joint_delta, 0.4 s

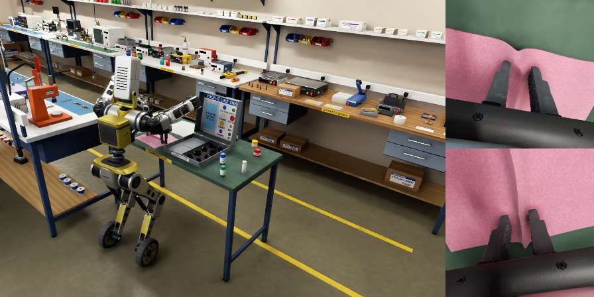R joints 110 24 -120 123 95 -62 18, 321 -73 13, 0 0 -100, 96 -27 0, 23. L joints 118 24 -131 116 103 -55 152, 370 105 13, 0 0 -100, 96 -27 0, 24. Torso joints 313. Base. Camera -1375 -1389 1019, 80 40 -44, 46 -88 5

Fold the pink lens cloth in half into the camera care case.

R498501498498498501498494 L496501498498498502498493 B500500500
